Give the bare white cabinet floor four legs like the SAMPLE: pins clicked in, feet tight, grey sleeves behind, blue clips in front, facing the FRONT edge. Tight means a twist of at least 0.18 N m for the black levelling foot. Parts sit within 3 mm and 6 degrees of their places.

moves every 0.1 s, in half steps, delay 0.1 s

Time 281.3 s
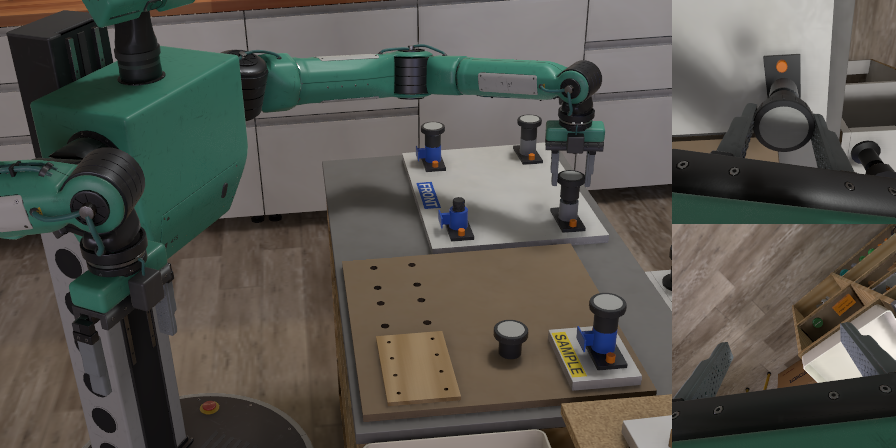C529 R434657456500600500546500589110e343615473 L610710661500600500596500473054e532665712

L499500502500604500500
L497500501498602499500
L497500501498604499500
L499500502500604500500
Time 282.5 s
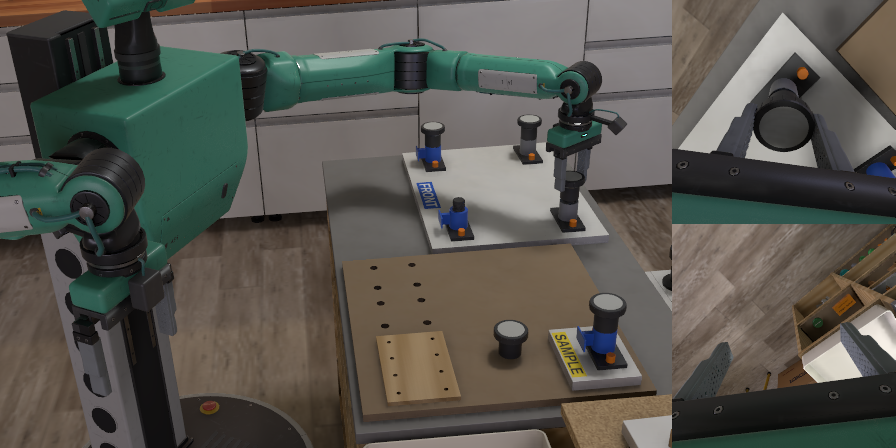C529 R434657456500600500546500589110e343615473 L610710661500600500413500450054e532662713

L499500502500602500500
L499500502499602497500
L499500502499604497500
L500502500501604498500
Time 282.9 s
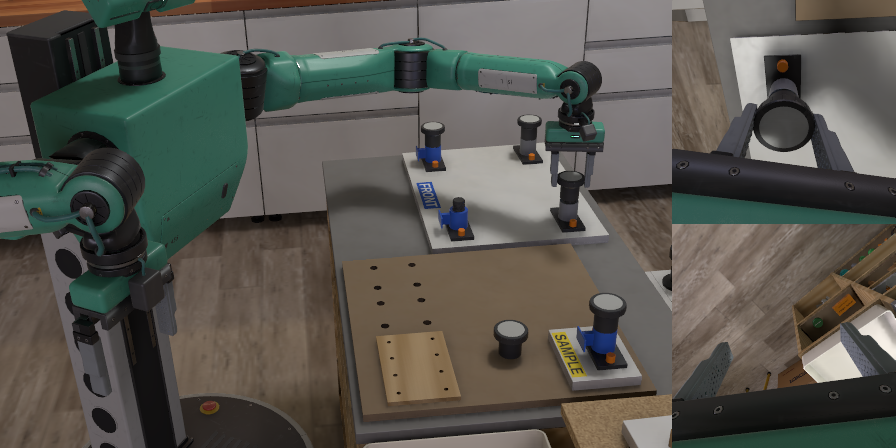C529 R434657456500600500546500589110e343615473 L610710661500600500403500525054e532661713

L500502500501604498500
L500502500498604499500
L499500502498604499500
L499502502499604497500
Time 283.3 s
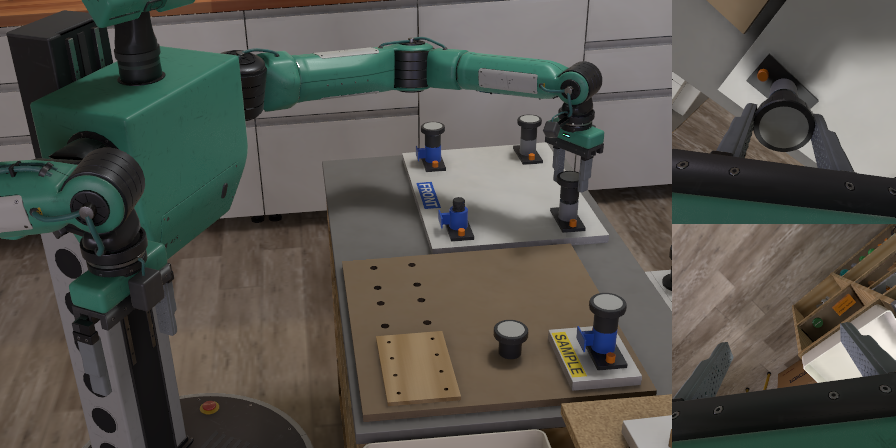C529 R434657456500600500546500589110e343615473 L610710661500600500449500586054e532661713

L500502500498604499500
L500502500500604500500
L500502500498596499500
L499502502498560499500
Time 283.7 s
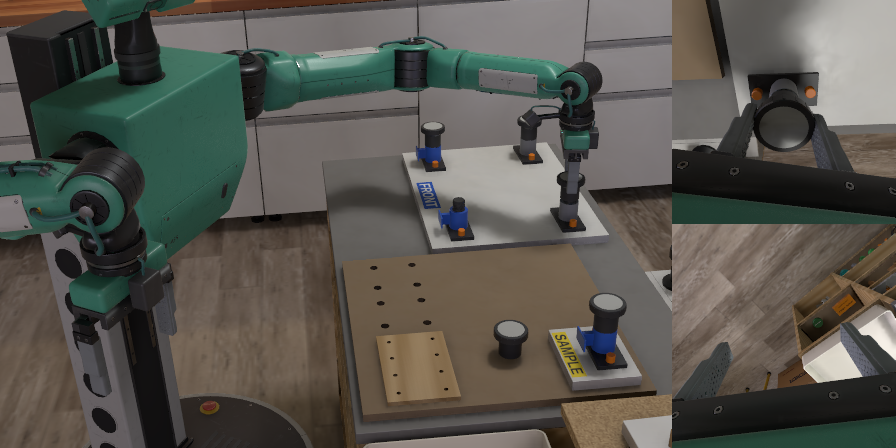C529 R434657456500600500546500589110e343615473 L610710661500600501524500597054e533660713

L499502502498522499500
hold
hold
L499498502500500500500
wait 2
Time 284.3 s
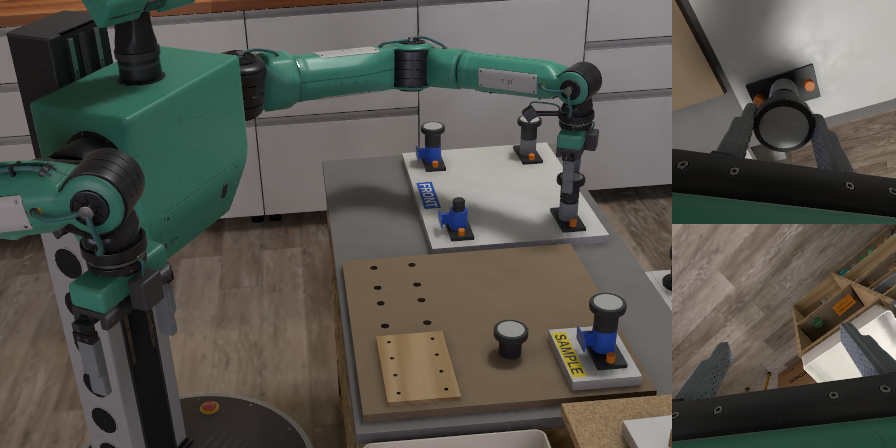C529 R434657456500600500546500589110e343615473 L610710661500600500542500591054e532660713

hold
L499500502498490499514
L498502499498482499500
L498500499500472500500
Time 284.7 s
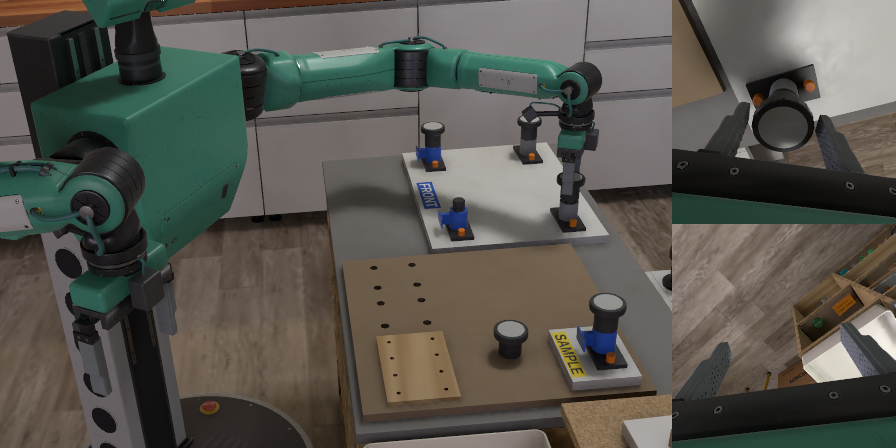C529 R434657456499600500546500589110e343615473 L610710661500600500537500593068e532660713

L498498499500460500500
L499498502500434500500
L499498502500408500500
L497498501500396500500
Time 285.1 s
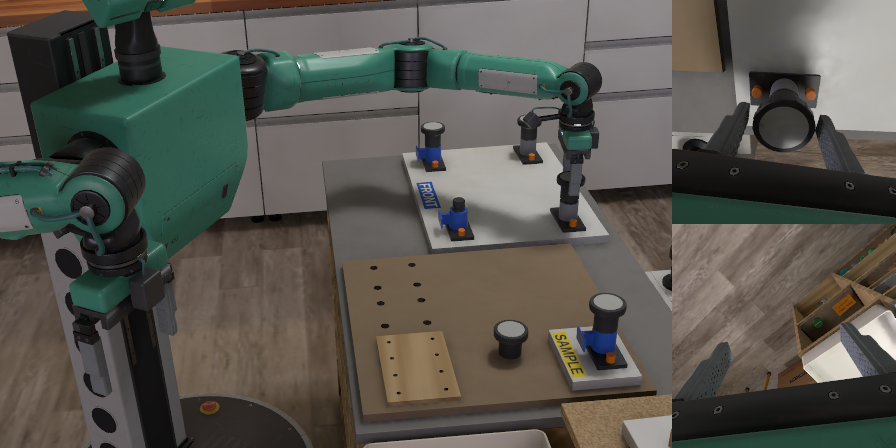C529 R434657456499600500546500589110e343615473 L610710661500600500498500600068e532661713

L497498501500392500500
L497498501500394500500
L498498499500394500500
L500498500500392500500
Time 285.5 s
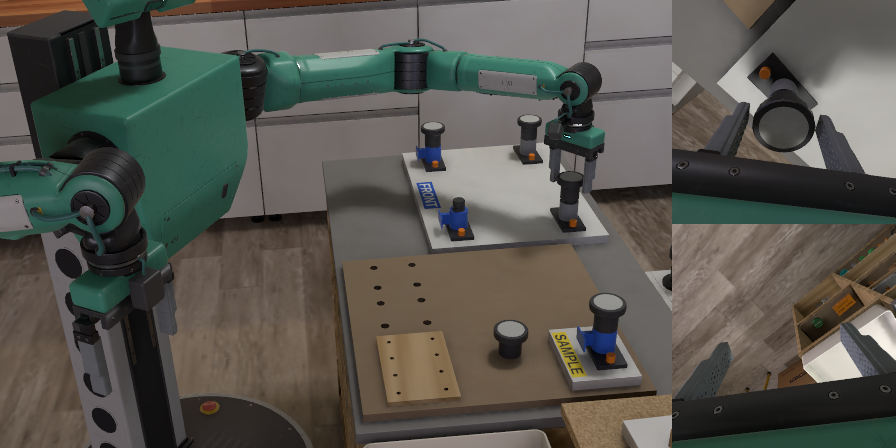C529 R434657456500600500546500589110e343615473 L610710661500600500427500568068e532662713

L499498502500392500500
L499498502498394499500
L497498501498394499500
L497498501500392500500
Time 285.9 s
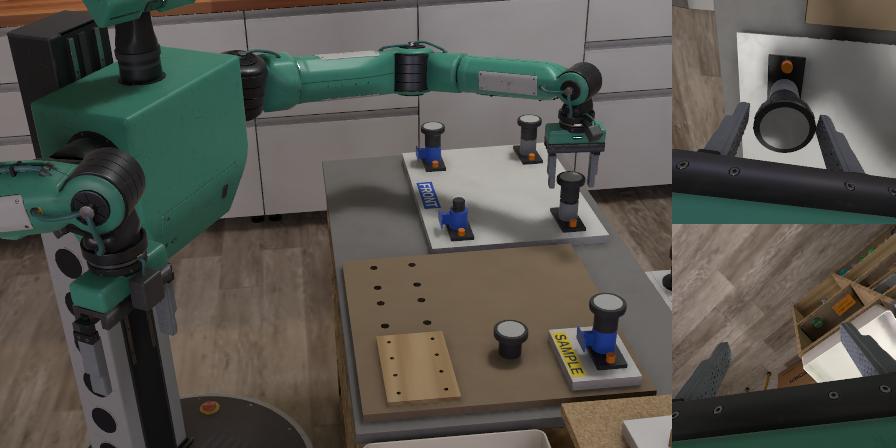C529 R434657456499600500546500589110e343615473 L610710661500600500400500494068e532663712

L499496502500394500500
L499498502500394500500
L497498501500394500500
L497498501500394500500e502498497
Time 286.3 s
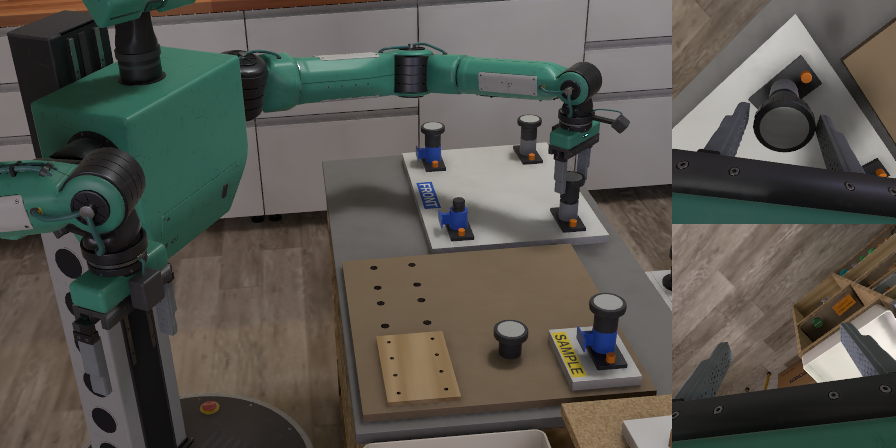C529 R434657456499600500546500589110e343615473 L610710661500600500435500424068e532664712

L499498502500394500500
L499498502500392500500
L498498499500392500500
L499498502500394500500
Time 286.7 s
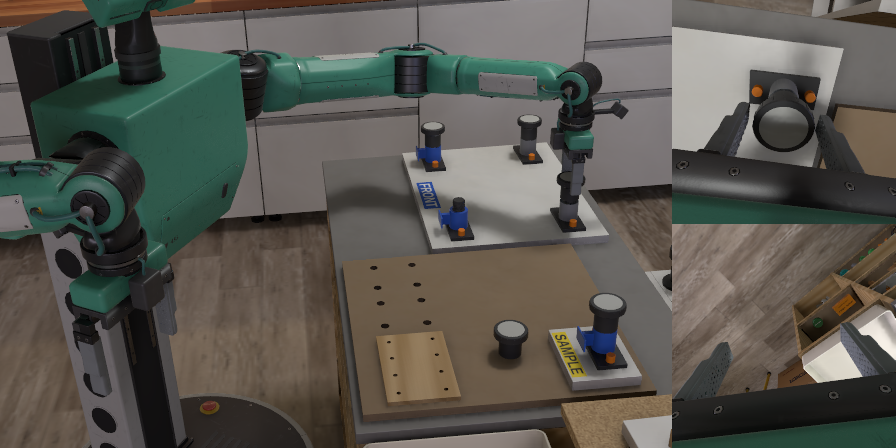C529 R434657456499600500546500589110e343615473 L610710661500600500510500401068e532664712

L499498502500394500500
L497498501498394499500
L497498501498394499500
L499498502500392500500
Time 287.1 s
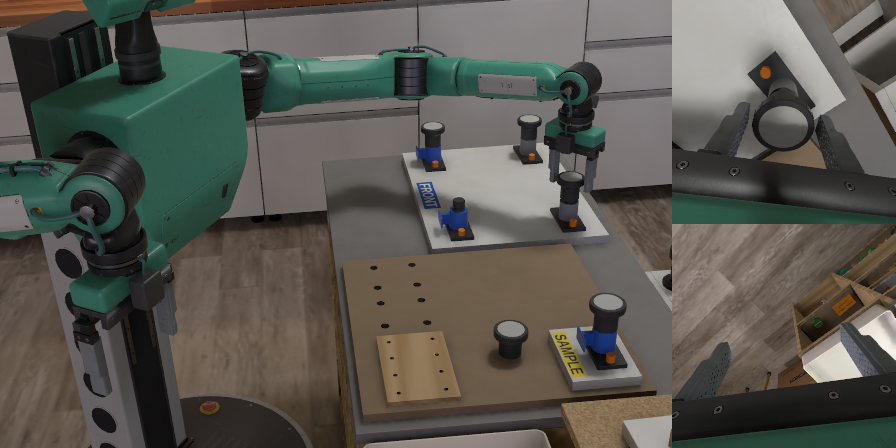C529 R434657456499600500546500589110e343615473 L610710661500600500579499438068e532665712

L500498500499392502500
L498498499499394502500
L497498501500394500500
L497496501500394500500
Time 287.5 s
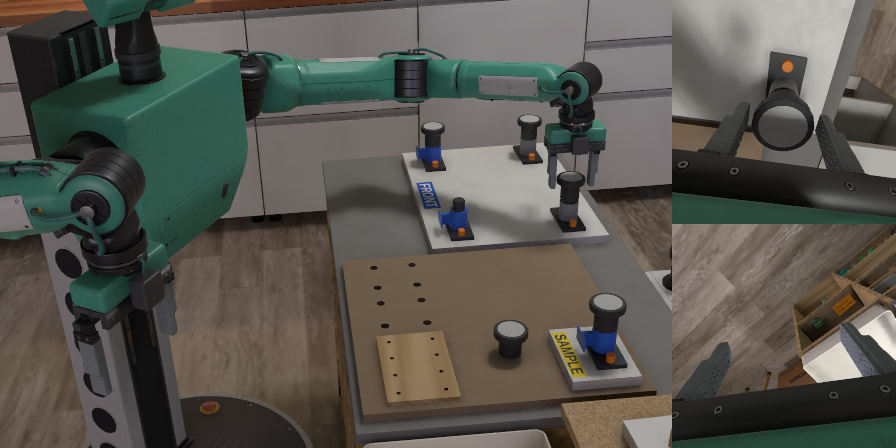C529 R434657456499600500546500589110e343615473 L610710661500600500599500514068e532667711

L497498501500400500500
L499498502500438500500
L500498500500478500500
hold
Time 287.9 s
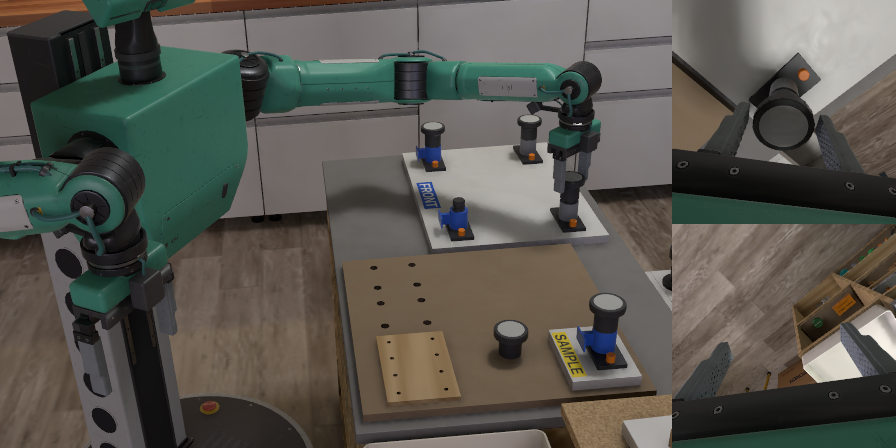C529 R434657456499600500546500589110e343615473 L610710661500600500575500566068e532668711

L497498501
L497498501500502500476
hold
hold
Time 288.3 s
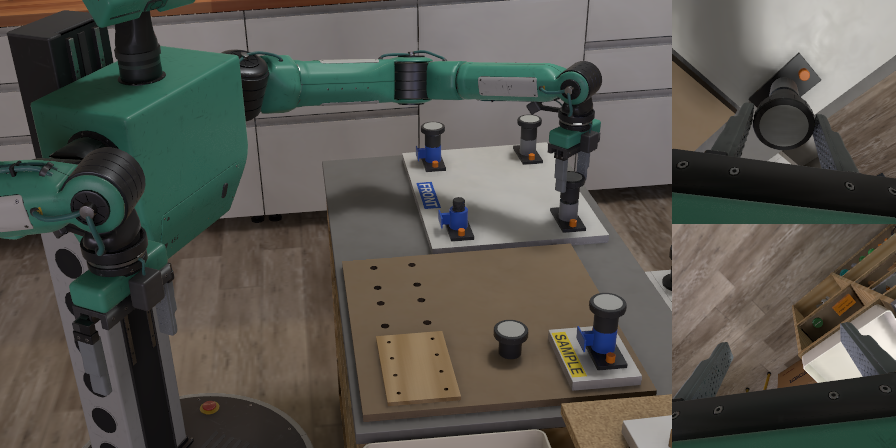C529 R434657456499600500546500589110e343615473 L610710661500600500575500566055e532668711

hold
L499498502500506500500
L499498502500542500500
L499500502500582500500
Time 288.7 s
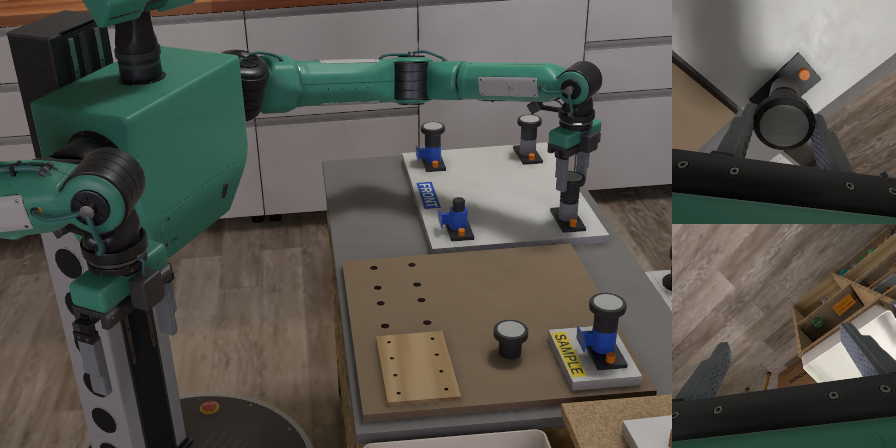C529 R434657456500600500546500589110e343615473 L610710661500600500579500561054e532668711

L499500502500600500500
L499500502501604498500
L499500502501604498500
L499500502501604498500
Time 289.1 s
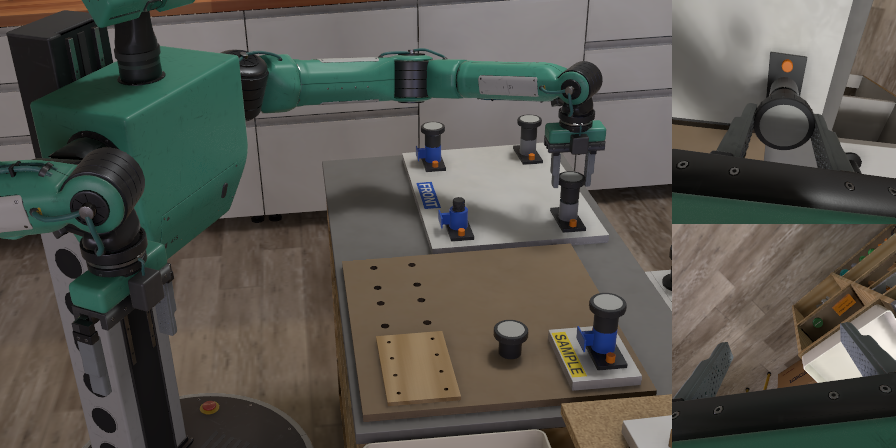C529 R434657456500600500546500589110e343615473 L610710661500600500600500492054e532667711

L499500502501604498500
L499500502501604498500
L499500502501602498500
L501500503501602498500
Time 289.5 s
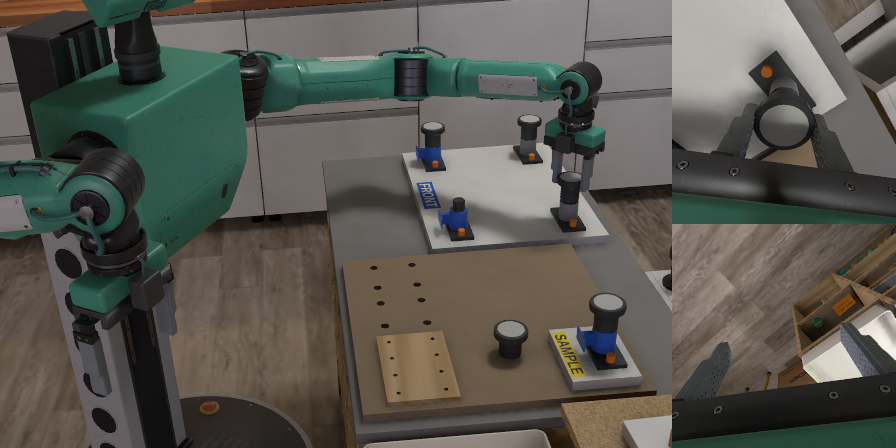C529 R434657456500600500546500589110e343615473 L610710661500600500565500424054e532666712

L502500501500604500500e501490498
L502500501499604497500
L500500500499604497500
L500500500499604497500
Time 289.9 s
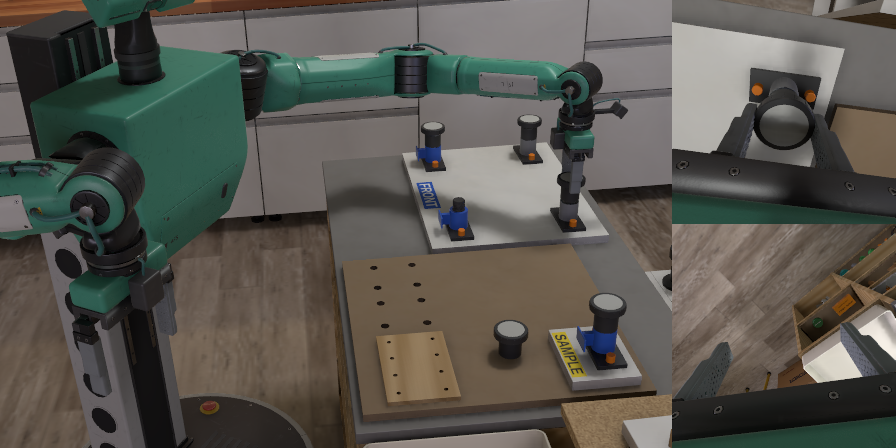C529 R434657456500600500546500589110e343615473 L610710661499600500493500400054e532664712

L500500500499604497500
L500500500499604497500
L500500500498604499500
L500500500498602499500
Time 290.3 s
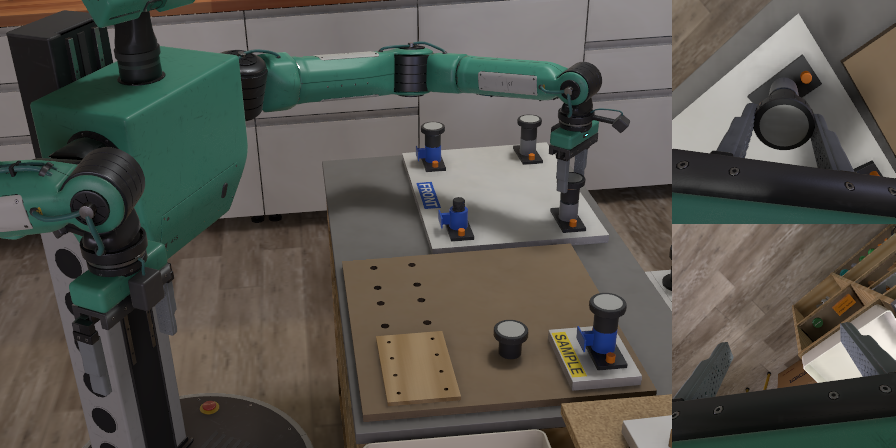C529 R434657456500600500546500589110e343615473 L610710661500600500425500434054e532663712

L500500500499604497500
L500500500498604499500
L500500500498604499500
L498500499498604499500
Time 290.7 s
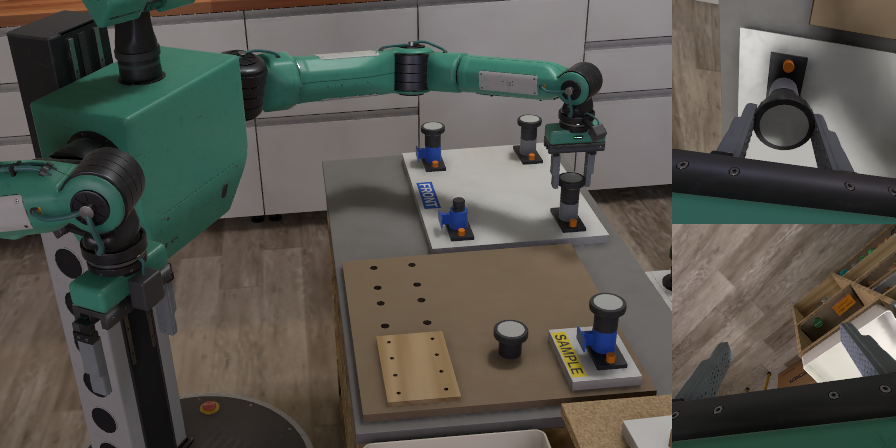C529 R434657456499600500546500589110e343615473 L610710661500600500400500506054e532663712

L498500499498602499500
L498500499498604499500
L498500499498604499500
L498500499498602499500
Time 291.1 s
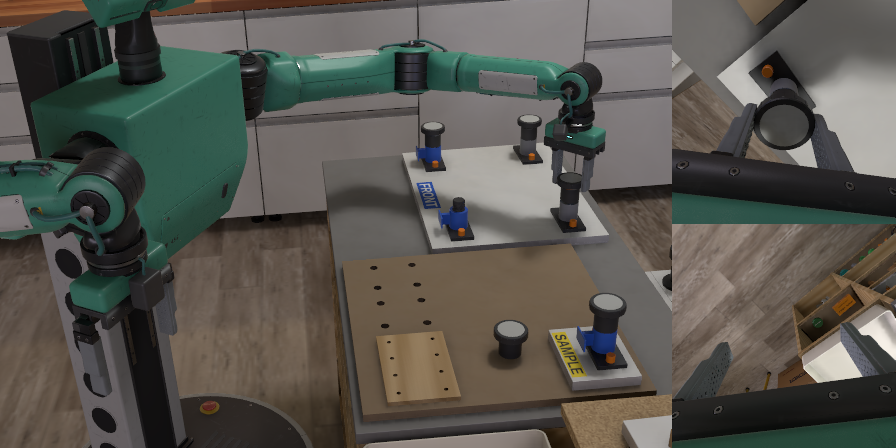C529 R434657456499600500546500589110e343615473 L610710661500600500434500575054e532662712

L498500499500604500500
L497500501500604500500
L497500501498604499500
L497500501500596500500
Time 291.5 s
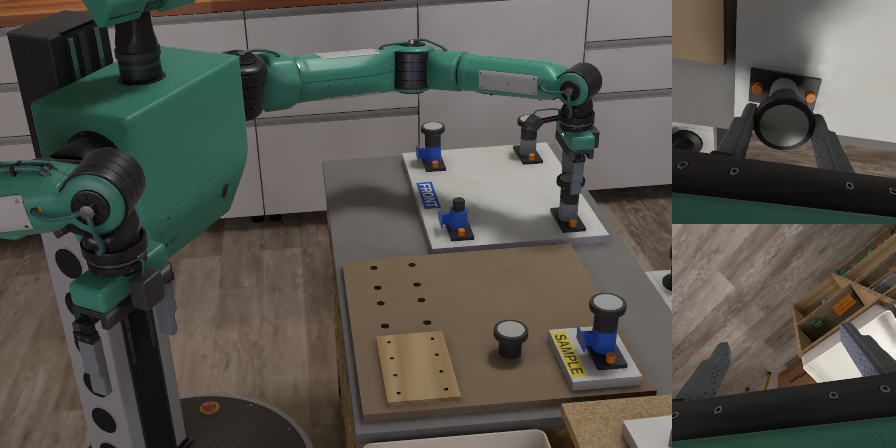C529 R434657456499600500546500589110e343615473 L610711661500600500505500600054e532662713

L499500502500560500500
L499500502500522500500
hold
hold
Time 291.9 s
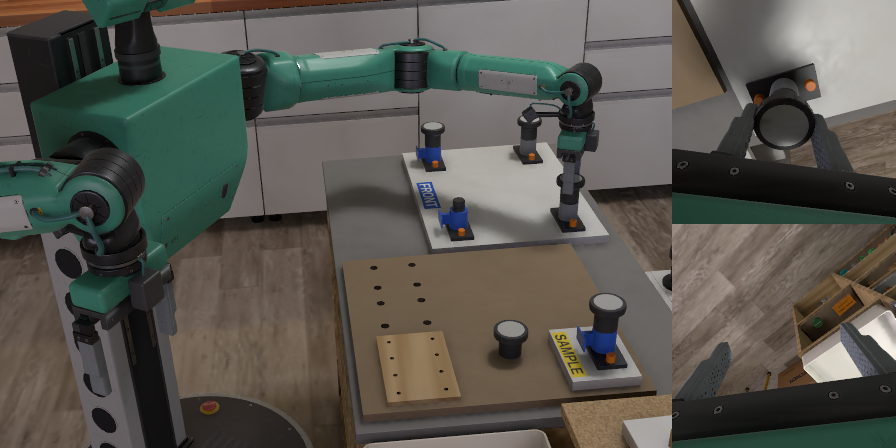C529 R434657456500600500546500589110e343615473 L610711661500600500541500591054e532661713

L497500501500492500514
L497500501500482500500
L500498500498472499500
L500496500498460499500
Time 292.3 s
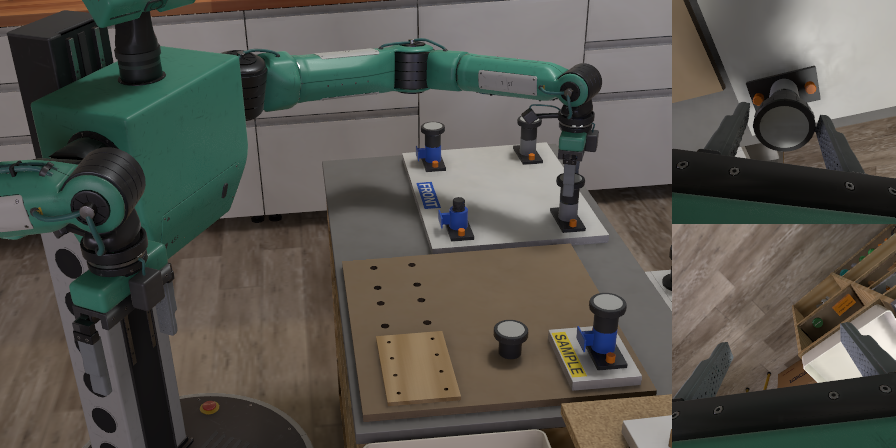C529 R434657456499600500546500589110e343615473 L610711661500600500532500595068e532661713

L497498501500434500500e501494498
L497498501500408500500
L499498502500396500500
L499498502499394502500
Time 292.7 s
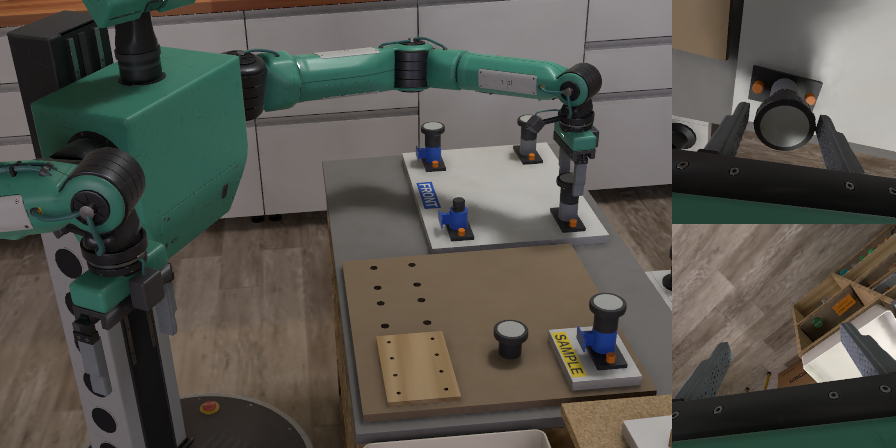C529 R434657456500600500546500589110e343615473 L610711661500600500477500597068e532661713

L497498501500394500500
L497498501500394500500
L499498502498394499500
L499498502498392499500
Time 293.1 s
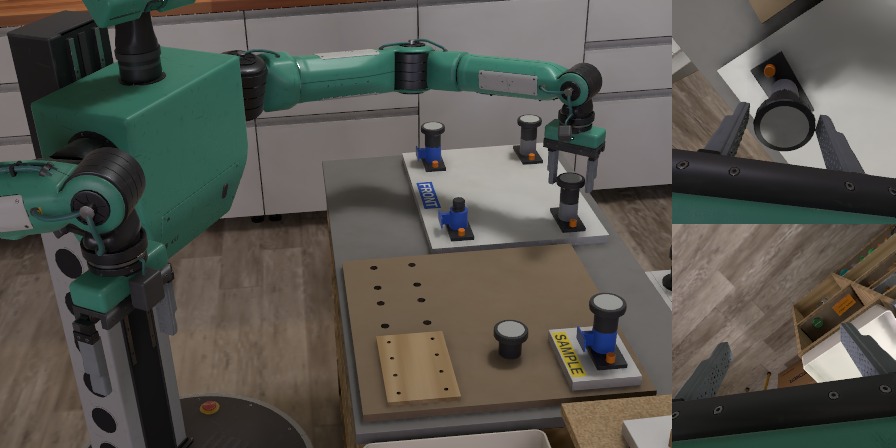C529 R434657456499600500546500589110e343615473 L610711661500600500414500552068e532662713

L499498502500392500500
L498498499500394500500
L498500499500394500500
L497500501500394500500
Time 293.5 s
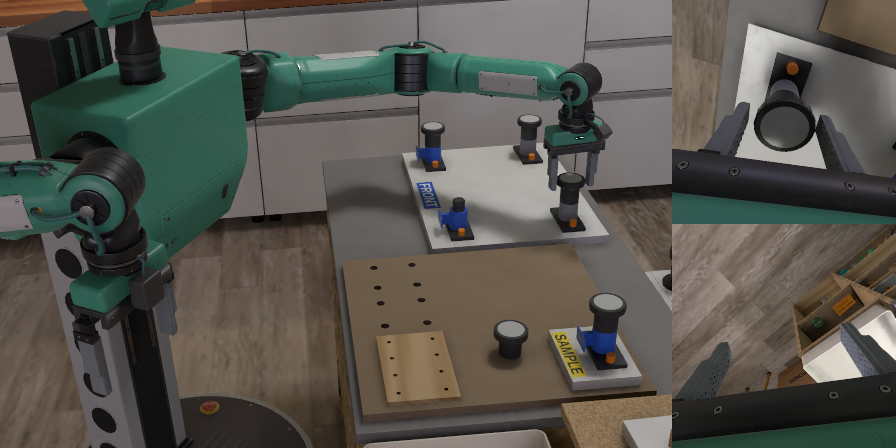C529 R434657456499600500546500589110e343615473 L610711661500600500403500474068e532663712

L499498502500392500500
L499496502500392500500
L499498502500394500500
L497498501500394500500
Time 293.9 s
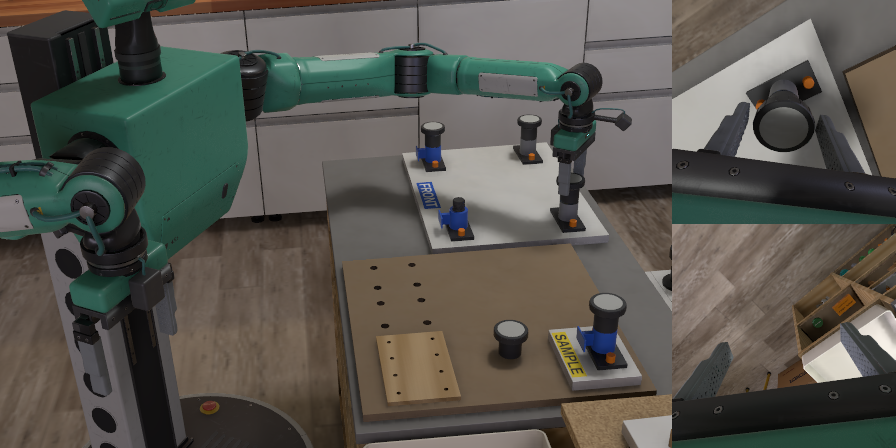C529 R434657456499600500546500589110e343615473 L610711661500600500452500412068e532664712

L497498501500394500500
L499500502500394500500
L499500502500394500500
L497498501500394500500e501496498
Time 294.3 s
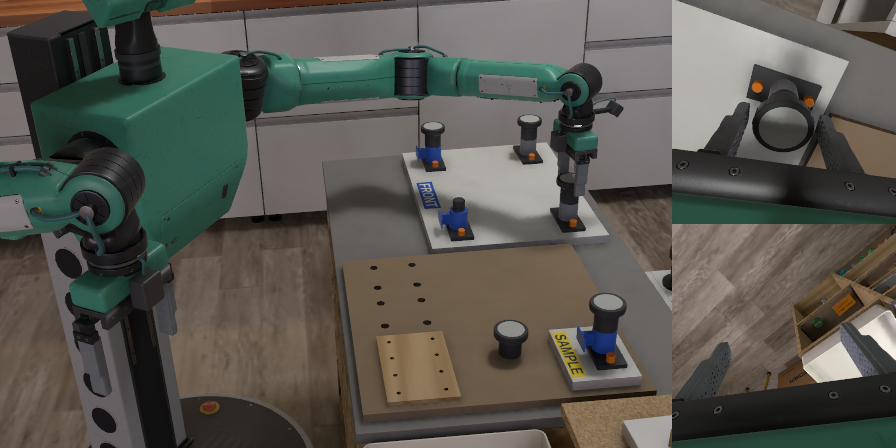C529 R434657456499600500546500589110e343615473 L610711661500600500529500404068e532665712

L497498501500392500500
L499496502498392499500
L499498502500394500500
L499498502500394500500
